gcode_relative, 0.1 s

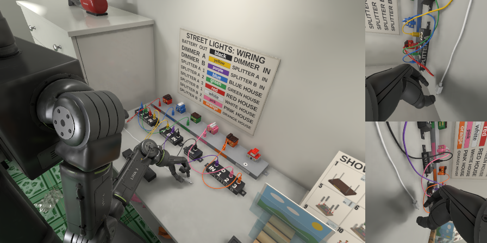R 340 -274 37, -15 -66 -74, 98 -22 0, 15, tips 13 20 104, 13 59 105, 6 37 62, -9 34 55, -18 33 50. L 456 201 37, 17 65 -74, -97 24 0, 14, tips 12 -20 104, 12 -58 105, 5 -37 62, -8 -34 55, -18 -32 50. Base. Camera -92 -499 701, 68 39 -62, 53 -85 5

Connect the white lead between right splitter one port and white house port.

T1 G91 G1 X3.7 Y0.0 Z-3.3 A0.2 B0.1 C2.6 S14.7
T2 G91 G1 X-0.2 Y0.1 Z-3.1 A0.0 B0.0 C0.0 S14.5
